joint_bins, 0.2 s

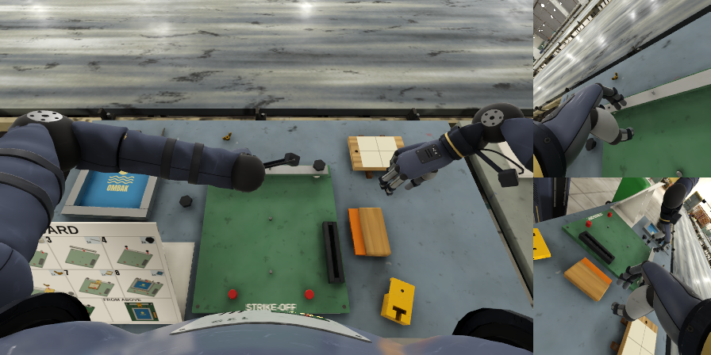R joints 44 67 -61 95 110 -71 -85, 425 -308 143, 0 0 -100, -18 98 0, 35, tips 15 22 124, 24 72 125, 6 72 125, -10 40 66, -21 39 59. L joints 67 24 -107 106 26 -87 115, 475 68 87, 1 0 -100, -95 -32 0, 46, tips 15 -16 125, 24 -77 125, 6 -77 126, -10 -40 66, -21 -39 60. Torso joints 860. Base. Head 2 60. Camera 117 2 705, 50 2 -87, 3 -100 0

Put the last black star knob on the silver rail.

128 128 128 128 128 128 128 93 128 128 128 128 128 128 128 128 128 128 128 128 128 128 128 125 137 131 134 136 107 157 122 128 128 128 128 128 128 128 128 128 128 128 128 128 128 128 127 128 128 128 128 128
